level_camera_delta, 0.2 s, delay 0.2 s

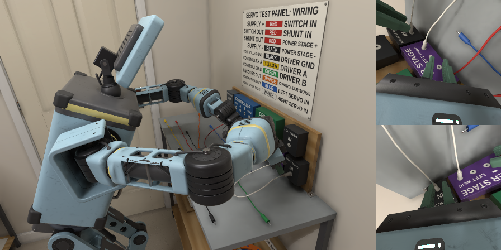R 284 504 694, 41 89 22, -9 -20 98, 20. L 248 510 833, 58 71 -40, -34 66 67, 20. Base. Camera 594, -3 41 91, 100 7 0

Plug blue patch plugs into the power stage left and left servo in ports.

R468503527495538504500 L452504593511464518500 B500500500
